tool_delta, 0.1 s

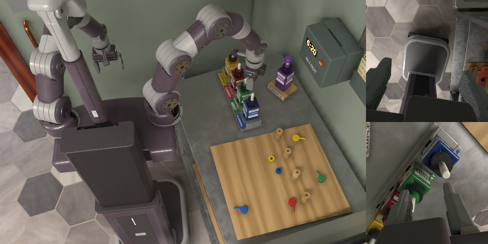R 185 1280 1005, 0 100 1, -43 1 -90, 45. L -423 1293 1132, 0 100 0, 100 0 9, 94. Base. Camera 1511, -7 84 54, 100 8 0

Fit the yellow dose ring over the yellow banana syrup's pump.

R536540505499501498500 L500500500 B500500500
